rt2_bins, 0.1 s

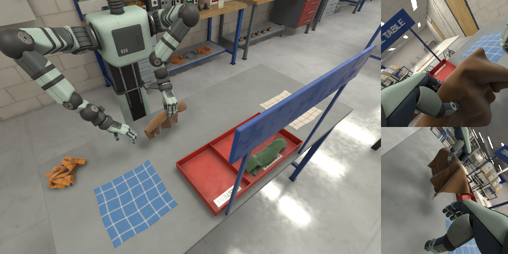R 430 -220 90, 0 0 -100, 55 83 0, 66, tips 13 0 104, 18 78 105, 3 78 105, -11 79 103. L 454 2 136, 16 -19 -97, -99 2 -17, 15, tips 15 -18 105, 17 -48 105, 1 -42 107, -11 -40 103. Base. Camera 1086 -309 770, -57 40 -72, 58 82 -1

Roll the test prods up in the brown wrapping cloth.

0 128 128 128 128 128 128 47 128 128 128 128 128 128 128 128 128 128 128 128 138 128 128 128 125 128 255 128 128 128 128 128 128 128 128 128 128 128 128 128 128 128
